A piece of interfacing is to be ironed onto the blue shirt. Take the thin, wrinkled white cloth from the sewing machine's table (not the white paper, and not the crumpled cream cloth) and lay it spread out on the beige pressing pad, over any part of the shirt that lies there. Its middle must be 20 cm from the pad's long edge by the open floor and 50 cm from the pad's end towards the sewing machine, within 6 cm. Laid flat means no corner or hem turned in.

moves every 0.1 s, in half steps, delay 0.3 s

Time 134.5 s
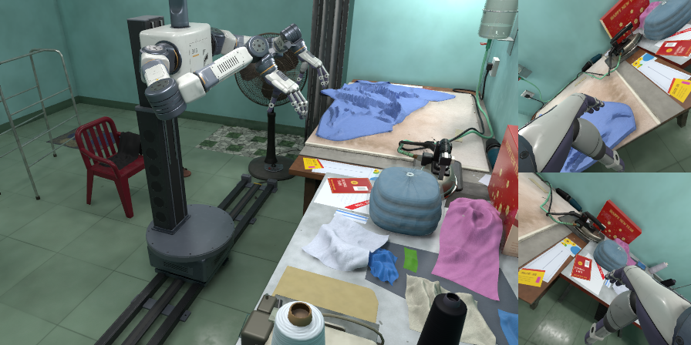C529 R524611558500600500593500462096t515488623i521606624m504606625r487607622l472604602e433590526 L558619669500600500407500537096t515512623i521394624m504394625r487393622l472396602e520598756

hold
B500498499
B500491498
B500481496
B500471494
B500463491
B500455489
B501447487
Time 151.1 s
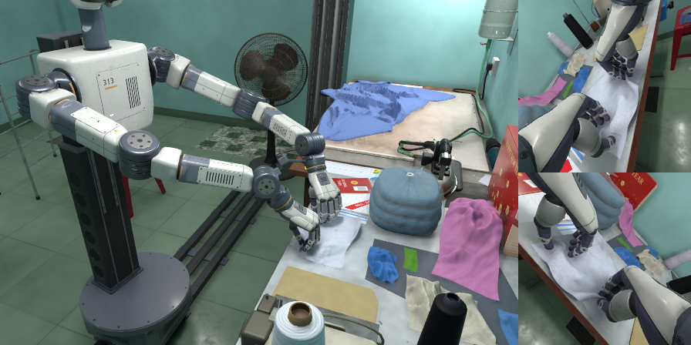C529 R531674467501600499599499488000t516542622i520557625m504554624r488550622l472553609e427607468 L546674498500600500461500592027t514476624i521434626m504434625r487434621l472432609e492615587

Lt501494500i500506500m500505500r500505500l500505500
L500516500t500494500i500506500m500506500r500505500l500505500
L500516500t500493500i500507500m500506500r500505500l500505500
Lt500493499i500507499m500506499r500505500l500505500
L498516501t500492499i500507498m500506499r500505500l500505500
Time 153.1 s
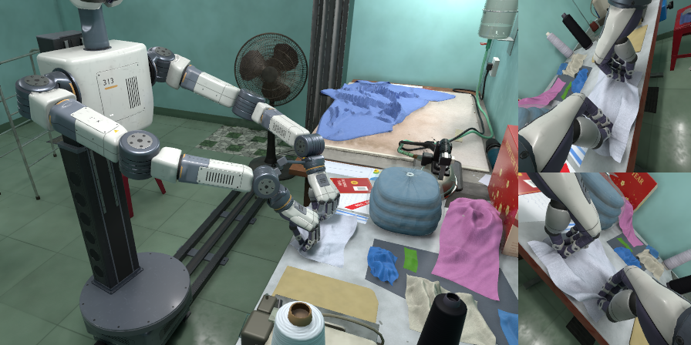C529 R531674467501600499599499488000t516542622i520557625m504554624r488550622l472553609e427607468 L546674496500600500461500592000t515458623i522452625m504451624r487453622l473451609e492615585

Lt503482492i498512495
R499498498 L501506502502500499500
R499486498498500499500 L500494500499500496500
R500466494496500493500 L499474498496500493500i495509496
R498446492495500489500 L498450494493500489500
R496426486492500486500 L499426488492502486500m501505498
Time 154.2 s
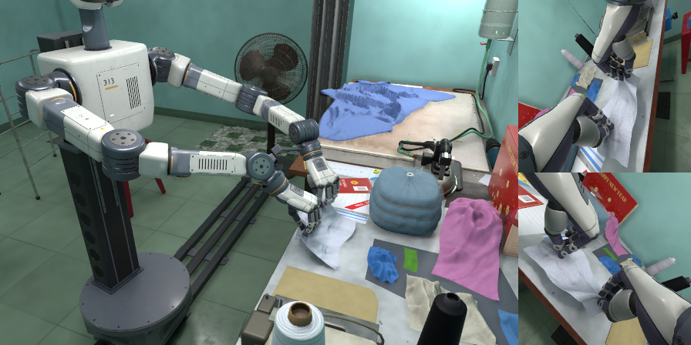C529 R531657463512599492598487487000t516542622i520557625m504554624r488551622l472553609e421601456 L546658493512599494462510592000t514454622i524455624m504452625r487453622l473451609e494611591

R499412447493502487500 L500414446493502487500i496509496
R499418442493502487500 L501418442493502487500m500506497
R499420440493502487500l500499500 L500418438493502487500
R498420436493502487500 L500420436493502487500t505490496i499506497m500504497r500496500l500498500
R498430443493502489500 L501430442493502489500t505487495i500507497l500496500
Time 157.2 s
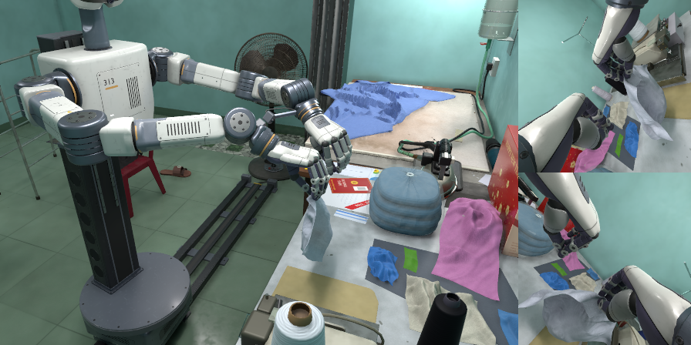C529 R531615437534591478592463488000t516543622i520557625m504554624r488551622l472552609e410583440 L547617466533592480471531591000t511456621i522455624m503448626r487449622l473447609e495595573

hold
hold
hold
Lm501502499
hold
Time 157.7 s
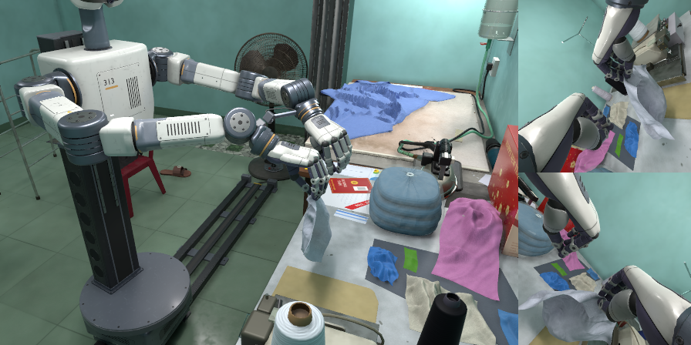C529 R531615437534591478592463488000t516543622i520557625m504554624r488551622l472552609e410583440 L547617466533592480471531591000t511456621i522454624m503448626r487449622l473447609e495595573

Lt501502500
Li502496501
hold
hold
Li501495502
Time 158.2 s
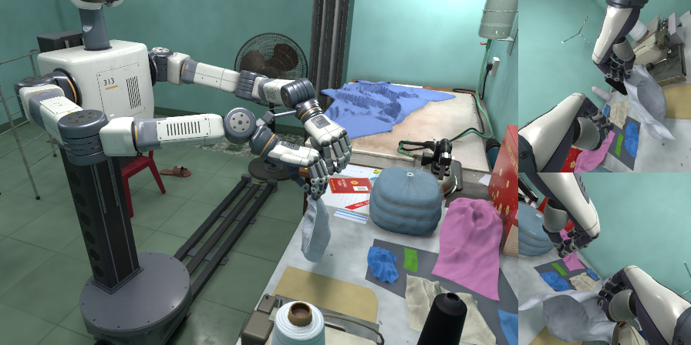C529 R531615437534591478592463488000t516543622i520557625m504554624r488551622l472552609e410583440 L547617466533592480471531591000t511457621i522454624m503448626r487449622l473447609e495595573

hold
hold
hold
Lt500498500i499502500m500502499
Lt500490497i498506498m501505498
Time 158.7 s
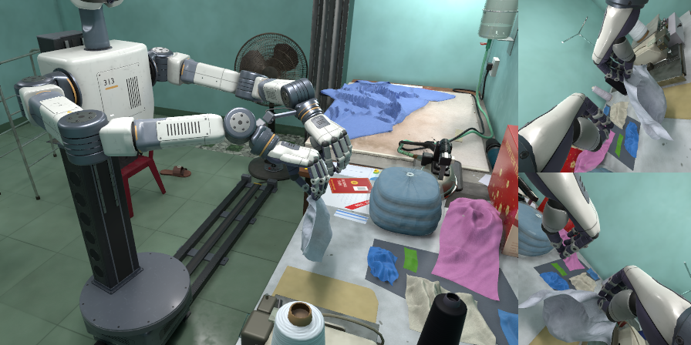C529 R531615437534591478592463488000t516543622i520557625m504554624r488551622l472552609e410583440 L547617466533592480471531591000t512458621i523450626m503449626r487449622l473447609e495595573

Lt500488496i498507497
R500496500 Lt500492497i499504498m501503498r500499500l499499500
R500484500 Lt500505500i500495501m500494500r500491501l499492501
R500472500 Lt499520502i500480502m500484500r500486501l499483501
R500466500 Lt499527502i501475501m500481501r500482500l499481500
R500472500 Lt500521502i499482500m500487499r501489499l501486499
Lt501511501i499490499m500491499r500490499l501492499
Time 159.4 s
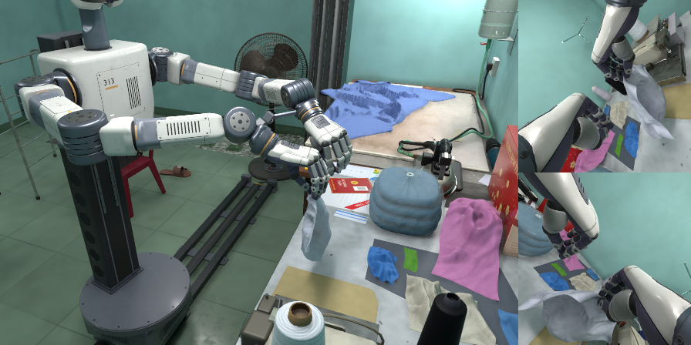C529 R531614436534591478592463488000t516543622i520557625m504554624r488551622l472552609e410582440 L547617466533592480471531591000t512455621i523450625m504448626r487447622l472445610e495595573

R500496500 Lt502503501
R500500500
Ll500499500
Lt501499500i499500500
B500501500
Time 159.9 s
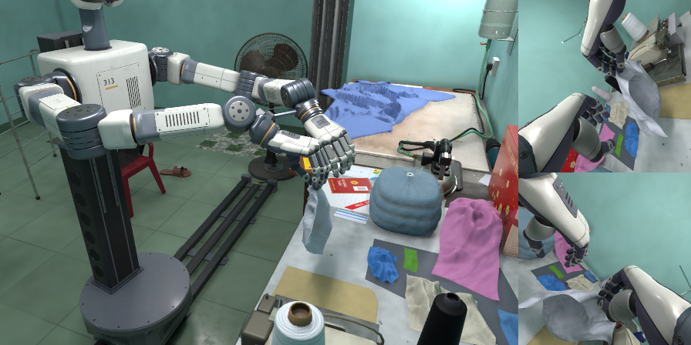C529 R531609437534591478592463488000t516543622i520557625m504554624r488551622l472552609e410580440 L547617466533592480471531591040t512482623i522426626m504427625r487427622l472424609e495595573

B499504501
B498509503
Lt501499501i500501500 B497515505
B496520506
B496524508
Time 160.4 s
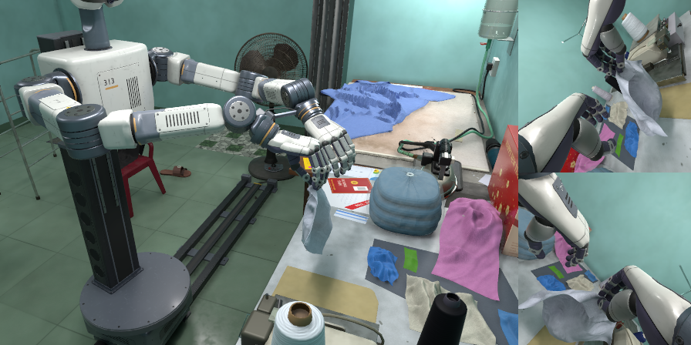C529 R531609437534591478592463488000t516543622i520557625m504554624r488551622l472552609e410580441 L547617466533592480471530591040t514481624i521425626m504426625r487425621l472423609e495595573

Lt501500500 B495528509
B494533510
B494537511
B494542513
B493546515
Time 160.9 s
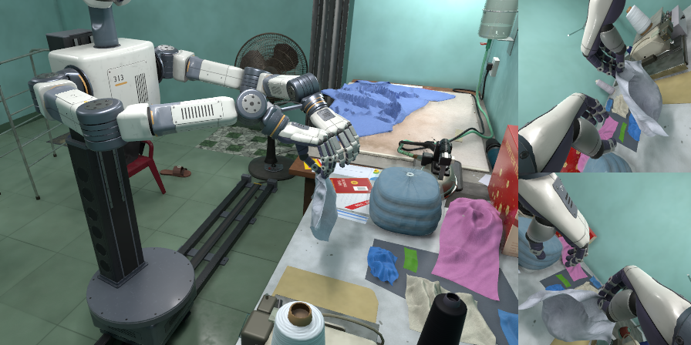C529 R538609451535591479592463490000t516543622i520557625m504554624r488551622l472552609e417580452 L553617481534592481468530590039t515480625i521426626m504426625r487425621l472423609e499595586

B493550516
B494554517
B494558518
B494561519
B494564519
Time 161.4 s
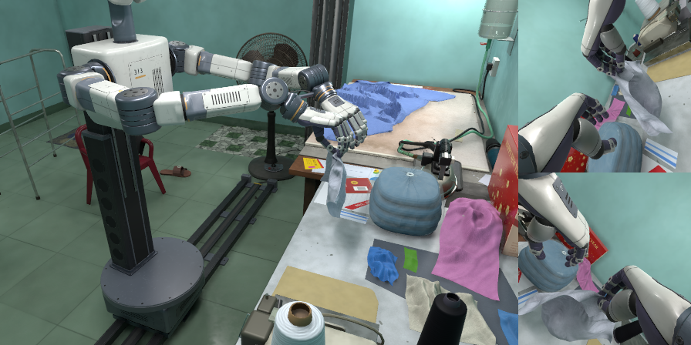C529 R552609480536591480593463494000t516543622i520557625m504554624r488551622l472552609e431580475 L566617510535592482464531588039t515480624i521426626m504426625r487425621l472423609e506595613

B495566520
B496570521
B497573522
B498574522
B499576523
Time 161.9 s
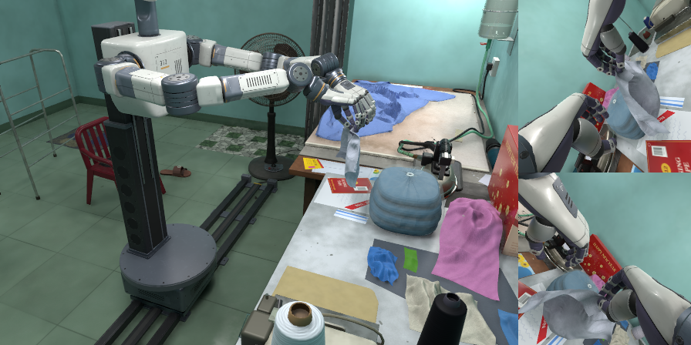C529 R571609521537591483593463501000t516543622i520557625m504554624r488551622l472552609e451580508 L583617553536592485458531586039t515480624i521426626m504426625r487425621l472423609e517595651

B500577524
B502578524
B503579524
B504579523
B506578523
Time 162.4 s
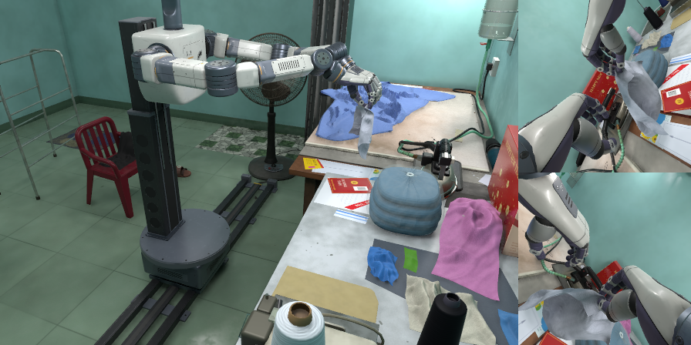C529 R594609572538591486592463508000t516543622i520557625m504554624r488551622l472552609e475580549 L603617604537592488451531582039t515480624i521426626m504426625r487425621l472423609e528595697

B508579524
B508578524
B509576523
B511574523
B512572522
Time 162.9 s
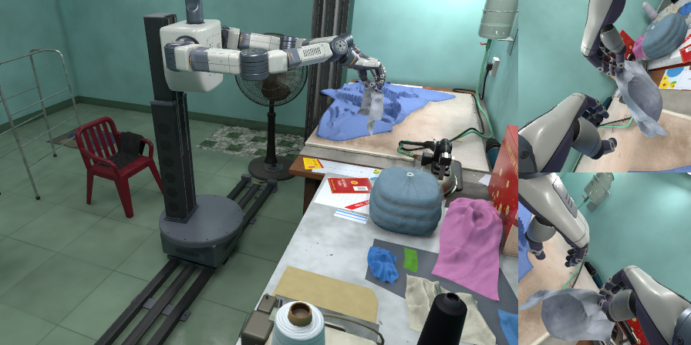C529 R616609626539591489591463516000t516543622i520557625m504554624r488551622l472552609e500580593 L622616659538592491445531577039t515480624i521426626m504426625r487425621l472423609e540595745

B512570521
B513568521
B513564520
B514561519
B514558518
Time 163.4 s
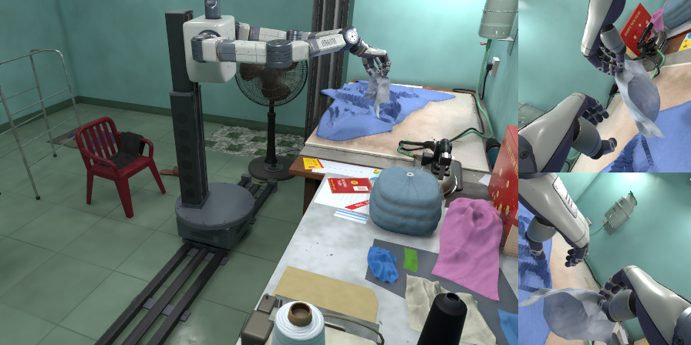C529 R636609678540591492590463524000t516543622i520557625m504554624r488551622l472552609e522580635 L639617711539592494438531573039t515480624i521426626m504426625r487425621l472423609e550595790

B513554517
B513550516
B514547515
B513543514
B511538512
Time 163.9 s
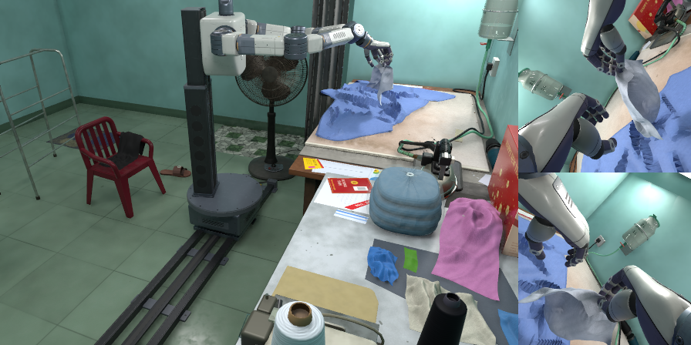C529 R651609721540591495588463530000t516543622i520557625m504554624r488551622l472552609e541580671 L652617754539592496434531568039t515480624i521426626m504426625r487425621l472423609e558595827

B510534511
L497496497500500500500 B510529509
B509525508
L502502499 B507520507
B505516506
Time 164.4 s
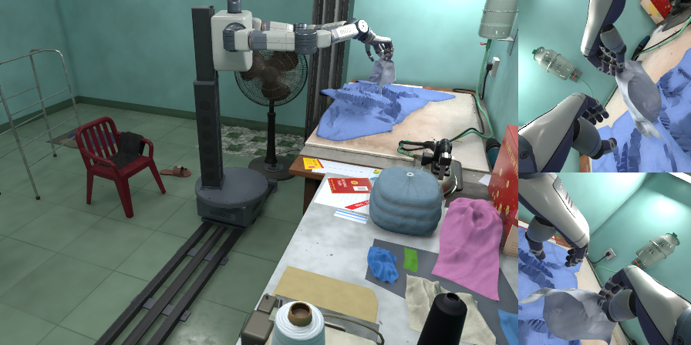C529 R661609752540591497587463534000t516543622i520557625m504554624r488551622l472552609e553580696 L661617785539592498430531565039t515480624i521426626m504426625r487425621l472423609e563595853

B504511504
B502506502
hold
hold
hold
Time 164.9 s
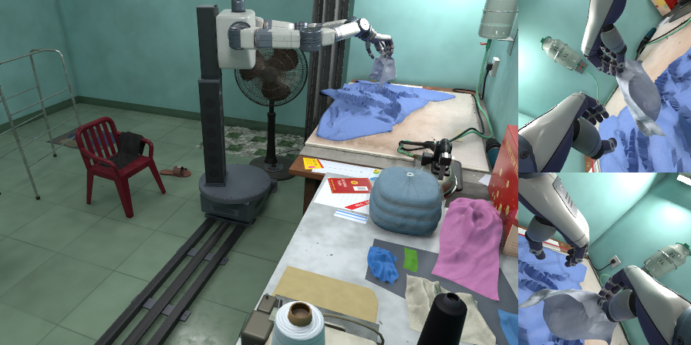C529 R666609766541591498586463536000t516543622i520557625m504554624r488551622l472552609e560580708 L665617799539592499429531563039t515480624i521426626m504426625r487425621l472423609e566595865

hold
hold
hold
hold
hold
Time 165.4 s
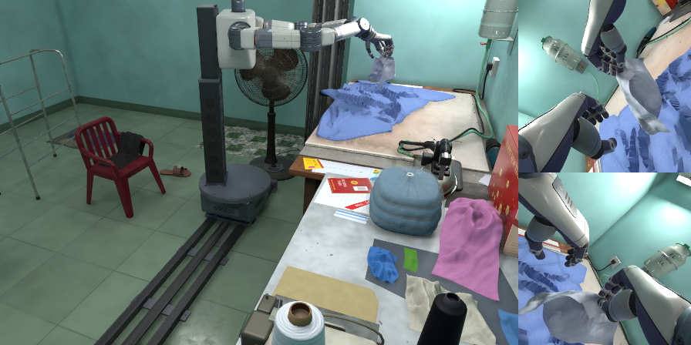C529 R666609766541591498586463536000t516543622i520557625m504554624r488551622l472552609e560580708 L665617799539592499429531563039t515480624i521426626m504426625r487425621l472423609e566595866

hold
hold
R510510508501500502500
R520524513501500504500
R527546516500500508500
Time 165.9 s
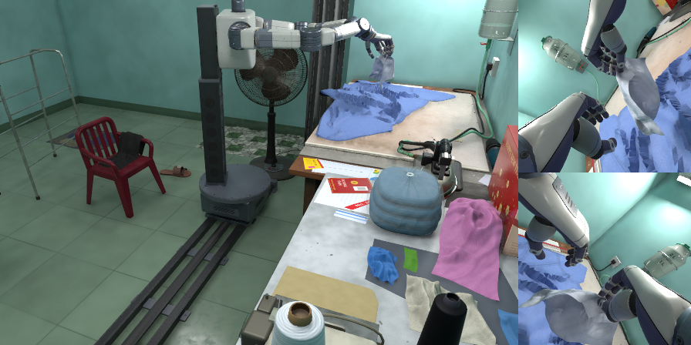C529 R666609766541591498586463536000t516543622i520557625m504554624r488551622l472552609e560580709 L665617800539592499429531563039t515480624i521426626m504426625r487425621l472423609e566595866

R525562510501500510500
R505566488501500510500
R485562465501502510500
R470556448501502510500
R464552447501500512500
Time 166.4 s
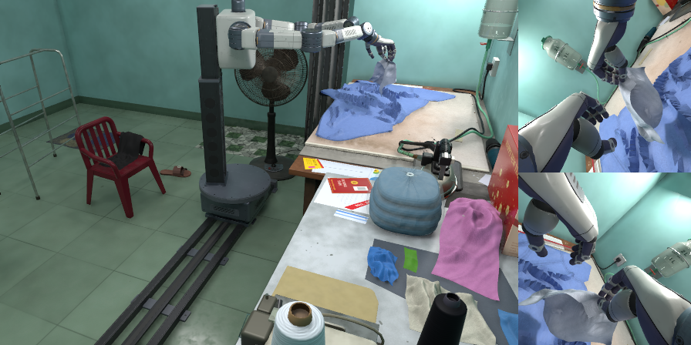C529 R670617769536593498587467536000t516543622i520557625m504554624r488550622l472552609e562583717 L665617800539592499429531563039t515480624i521426626m504426625r487425621l472423609e566595866

R464552449501500512500
R465554451499500513500
R465554451499500513500
R465552453501500512500
R471542460502500508500
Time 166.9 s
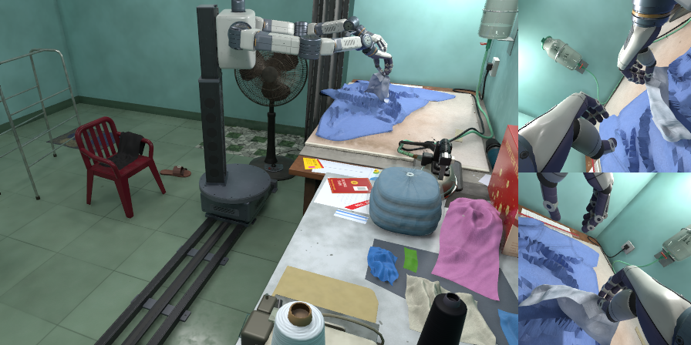C529 R663632758527596499590475535000t516543622i520557625m504554624r488550622l472552609e559588706 L665617800539592499429531563039t515480624i521426626m504426625r487425621l472423609e566595866

R478532473502500506500
R490516486499500504500
hold
R500500500
hold
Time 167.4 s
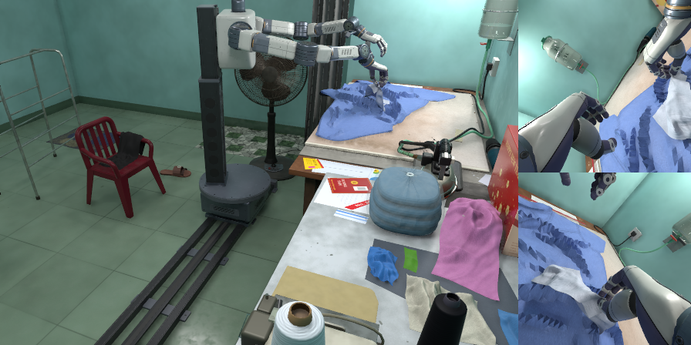C529 R655643747519598499592482535000t516543622i520557625m504554624r488550622l472552609e554593696 L665617800539592499429531563039t515480624i521426626m504426625r487425621l472423609e566595866

hold
hold
R489508499501502502500
R475518498501506504500
R459532494502510506500
R448538491502512508500
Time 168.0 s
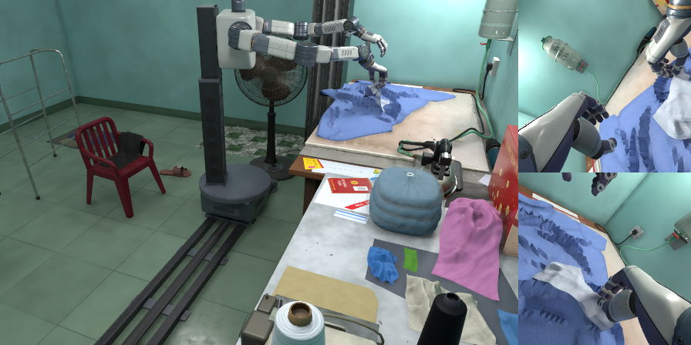C529 R655644747518598499592484535000t516543622i520557625m504554624r488550622l472552609e554593696 L665617800539592499429531563039t515480624i521426626m504426625r487425621l472423609e566595866

R443544486503512510500
R445544485503512510500
R447546481501512510500
R450548476500512508500
R455548468502512508500
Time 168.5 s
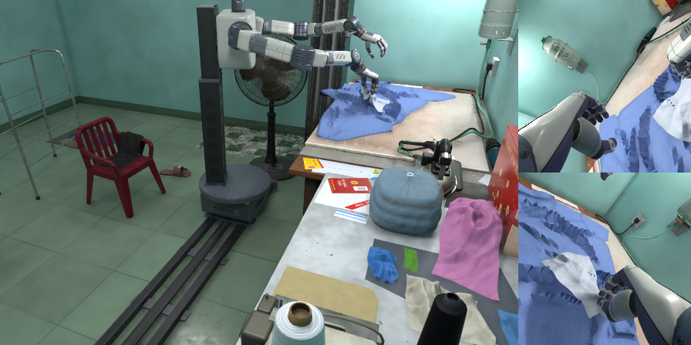C529 R643653745512599499596489526000t516543622i520557625m504554624r488550622l472552609e549595689 L665617800539592499429531563039t515480624i521426626m504426625r487425621l472423609e566595866

R459548463503512510500
R468542463503512510500
R476538465500510508500
R484532469500508506500
R490530476501506504500
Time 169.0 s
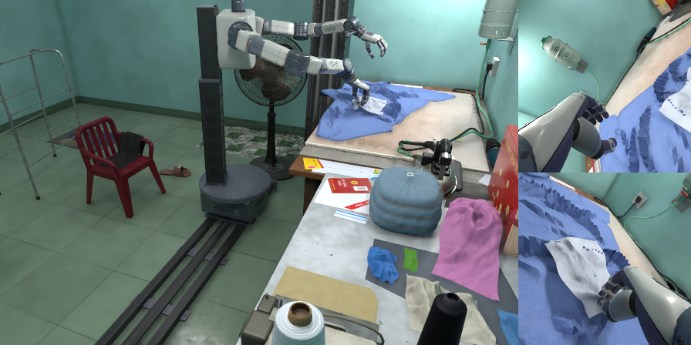C529 R631665737504600500599496515000t516543622i520557625m504554624r488550622l472552609e543600682 L665617800539592499429531563039t515480624i521426626m504426625r487425621l472423609e566595866

R494524483501506502500
R495518489501504502500
R498510494
R499504498
hold
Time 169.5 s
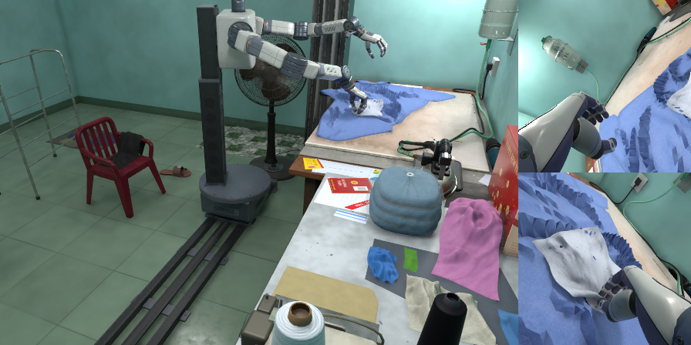C529 R628672731500600500600500509000t516543622i520557625m504554624r488550622l472552609e540602679 L665617800539592499429531563039t515480624i521426626m504426625r487425621l472423609e566595866

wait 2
R502492499498500507500
R502482499497500513500
R502470499495500520500
R500464500492500525500
R501460502491500527500
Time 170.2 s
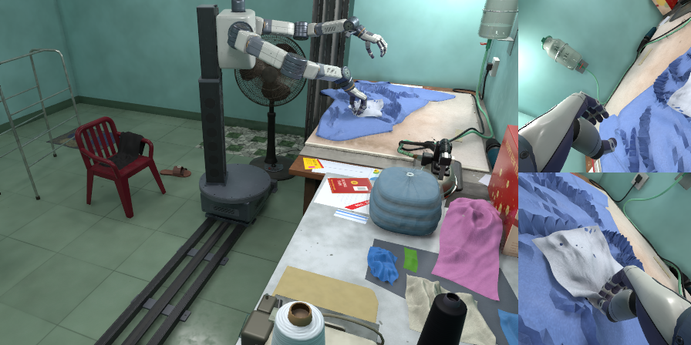C529 R627673731498600500600502509000t516543622i520557625m504554624r488550622l472552609e540602679 L665617800539592499429531563039t515480624i521426626m504426625r487425621l472423609e566595866

R502462501492500527500
R502468501494500524500
R501476502496500517500
R500486500496500509500
hold
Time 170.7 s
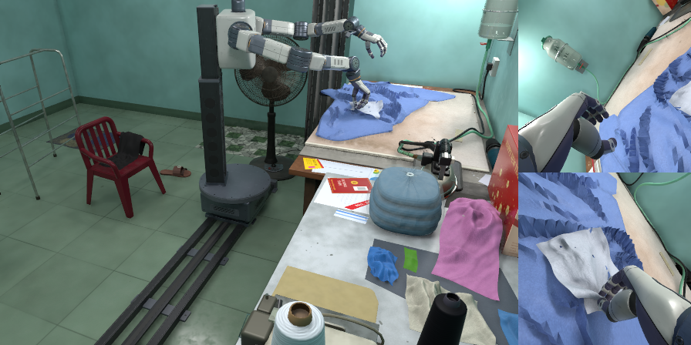C529 R627664730478597494597523508000t516543622i520557625m504554624r488550622l472552609e546596685 L665617800539592499429531563039t515480624i521426626m504426625r487425621l472423609e566595866

hold
hold
hold
R501512502
R502524501
R504532501
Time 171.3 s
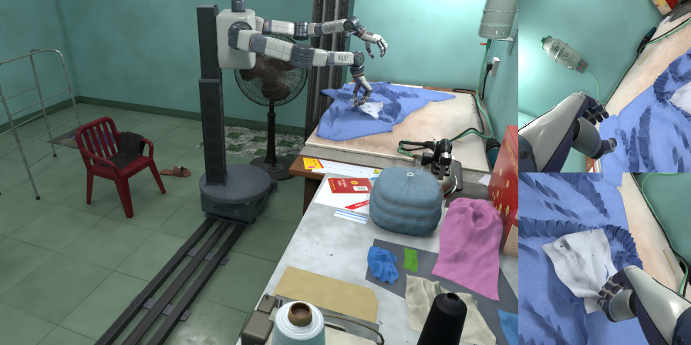C529 R627661730470595492595531507000t516543622i520557625m504554624r488550622l472552609e549594688 L665617800539592499429531563039t515480624i521426626m504426625r487425621l472423609e566595866

R507532502
R509530502501500498500
R511528503502500493500
R513524503505500486500
R509522504505500480500
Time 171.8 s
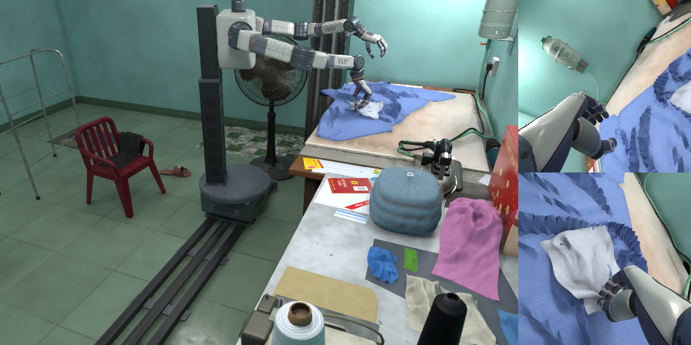C529 R627666731470595492595531507000t516543622i520557625m504554624r488550622l472552609e550596690 L665617800539592499429531563039t515480624i521426626m504426625r487425621l472423609e566595866

R508516500506500476500
R506512500509500471500
R502510499509500471500
R498508501508500475500
R498504501504500484500
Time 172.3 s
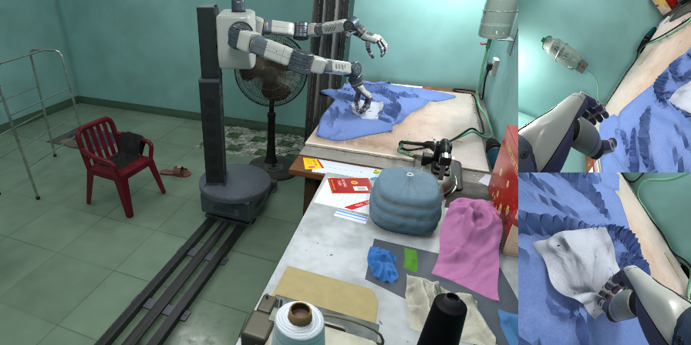C529 R631672731482598495598518508000t516543622i520557625m504553624r488550622l472552609e547600688 L665617800539592499429531563039t515480624i521426626m504426625r487425621l472423609e566595866

R500502500
hold
hold
hold
R498502499t501511496i500492497m501498499r500503500l500503500
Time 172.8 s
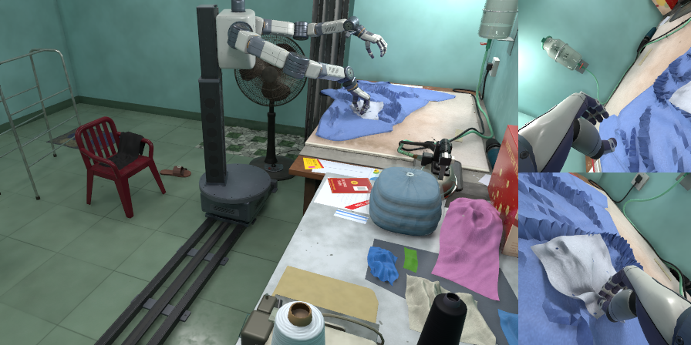C529 R631673732500600500600500509000t516543622i520557625m504553624r488550622l472552609e542603682 L664616800539592499429531563039t515480624i521426626m504426625r487425621l472423609e566595866

R494502500t500496500i501504500m500509501r500509500l498510501
R491502498t499479502i501517501m500520501r500519501l500519501
R489502499t499473503i501521501m500517501r500522500l500523500
R489502497t499473501i500518500m500518500r500515500
R491502496t500482500i500511500m500514500r500511499l501510499
R491502496t500488499i500507499m500512499
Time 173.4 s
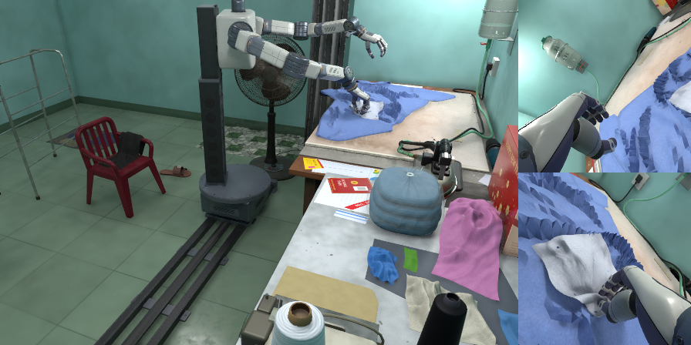C529 R630673732499600500600501509009t516538623i521562625m504562625r488560622l471563610e542603682 L665617800539592499429531563039t515480624i521426626m504426625r487425621l472423609e566595866

R491502498
R489502499t500497500m501504500
R489504499t500509500i500497500m500500501r500498500l500498500
R489506499t501520499i500491500m500495501
R489506499t501527497i499487500m500492500
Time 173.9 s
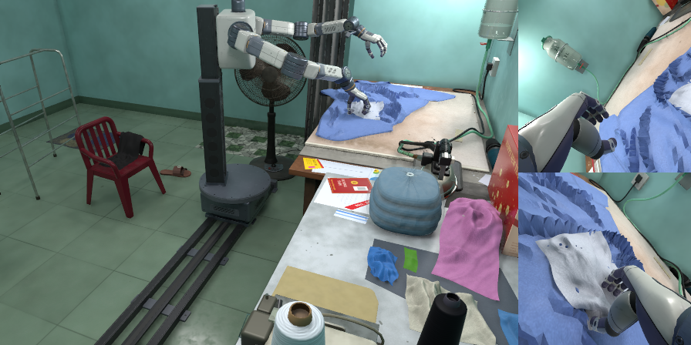C529 R628673731500600500600500509059t515509624i521582625m504583624r488579621l472581609e540603680 L665617800539592499429531563039t515480624i521426626m504426625r487425621l472423609e566595866

R489506497i499489499m500492499r500498500l500499500
R489506497i500492499m500492499r500495500l500495500
R489500497t500501500m500493500r500493500l500493500
R493488498t499496502i500498501r500494500l500493500
R496470499t499494502m500497501r500495500l500495500
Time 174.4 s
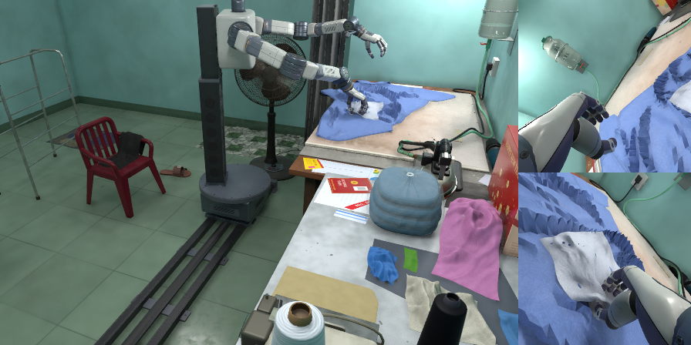C529 R625674731500600500600500509027t516533622i521572625m504579624r488577621l472579609e539603678 L664617800539592499429531563039t515480624i521426626m504426625r487425621l472423609e566595866

R494454500r500496500l500496500
R484436500t499483502i500510501m500506501r500510500l500510500
R473418499r500510500
R460408498m500505500r500509500
R450412499
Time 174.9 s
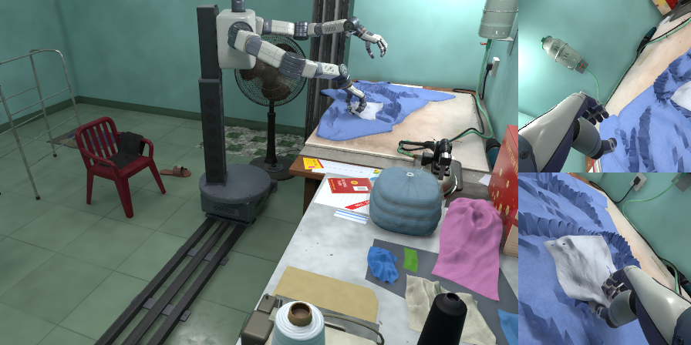C529 R623669730499600500600501508024t515531623i521568625m504572625r488568621l472569610e537600676 L665617800539592499429531563039t515480624i521426626m504426625r487425621l472423609e566595866

R440418499
R434420499
R438430500
R452446500
R471470499
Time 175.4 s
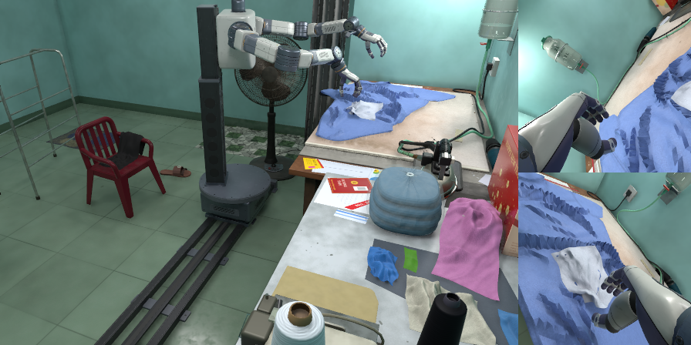C529 R613648730500600500600500508048t514515625i521578626m504578625r488578622l472580610e530591668 L665617800539592499429531563039t515480624i521426626m504426625r487425621l472423609e566595866

R487488499
hold
R500500500
hold
R500502500 L499502496
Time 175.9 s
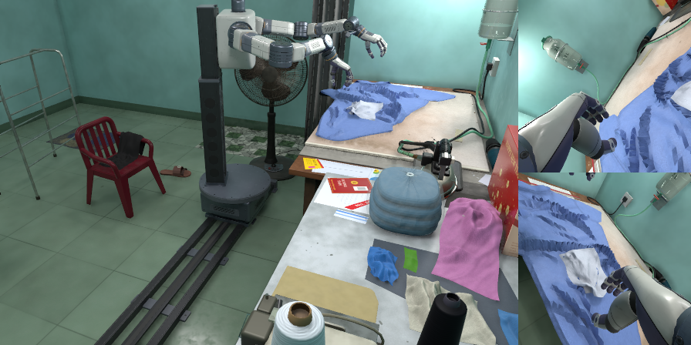C529 R602636730500600500600500508048t514515625i521578626m504578625r488578622l472580610e524587663 L665617800539592499429531563039t515480624i521426626m504426625r487425621l472423609e566595866

R506510500501498496500 L495514483498504499500
R515524502502496491500 L489528464497506497500
R525540502502494485500 L482548439495510495500
R532552502503492481500 L477560421492514494500
R534558504503492479500 L473570412492516494500
R534556504505492478500 L473568414492514494500
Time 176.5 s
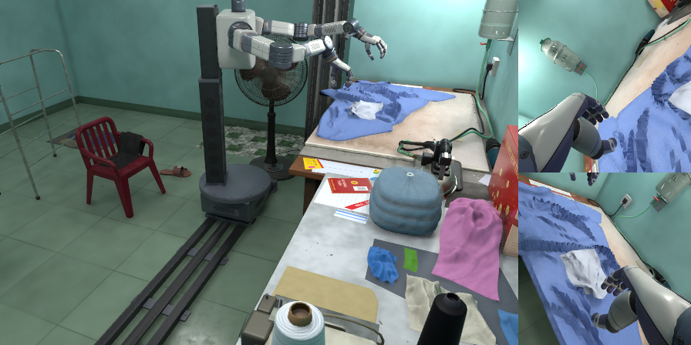C529 R604638730502600501599498510048t514515625i521578626m504578625r488578622l472580610e524588663 L664619796540592497430532564039t515480624i521426626m504426625r487425621l472423609e566597865

R534556504505492478500 L472568410492516494500
R536558503505492478500 L473570412492516494500
R534558504503492479500 L473568412492516492500e492534453
R532558502503492479500 L474570416492514494500
R530554503502494485500 L481570426493510496500
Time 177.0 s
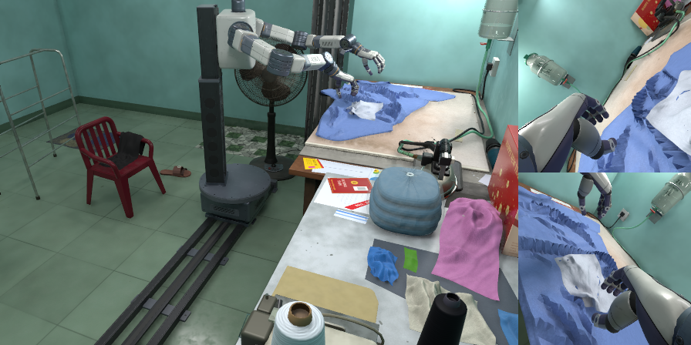C529 R613652731519598504597480516048t515515625i521578626m504578625r488578622l472580610e524596664 L657635775544589486441540570039t515480624i521426626m504426625r487425621l472423609e564608856

R530548503 L486570439
R533534502 L495570456
R535524501 L500566467e492506446
R532516502 L502556477e497494455
R528510503 L501544481e498492459
